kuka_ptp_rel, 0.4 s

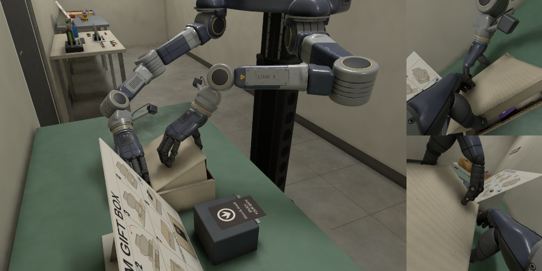R joints 5 67 -75 38 110 -48 -55, 624 79 832, -2 27 -96, 39 89 24, 73, tips 14 3 125, 20 91 125, 4 91 125, -12 91 122, -28 93 108. L joints 48 81 -94 100 59 -58 38, 531 142 898, -2 1 -100, -93 36 2, 80, tips 15 2 124, 21 -93 125, 4 -93 125, -12 -92 122, -27 -93 108. Torso joints 543. Base. Camera 946 689 1328, -59 -65 -48, -73 68 -2

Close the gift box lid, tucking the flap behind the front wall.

R: PTP_REL {A1 0.14, A2 0.09, A3 -0.23, A4 0.44, A5 -0.25, A6 0.15, A7 0.51}
R: GRIP(45.0)
R: SET_thumb({thumb_x 0.3, thumb_y 16.6, thumb_z -0.5})
R: SET_index({index_x -1.9, index_y -7.4, index_z 0.4})
R: SET_middle({middle_x 0.0, middle_y -5.1, middle_z -0.5})
L: PTP_REL {A1 6.71, A2 -7.03, A3 -3.43, A4 5.91, A5 -15.77, A6 7.80, A7 4.83}
L: GRIP(64.3)
L: SET_thumb({thumb_x -0.4, thumb_y -2.7, thumb_z 0.1})
L: SET_middle({middle_x 0.0, middle_y 1.1, middle_z 0.6})
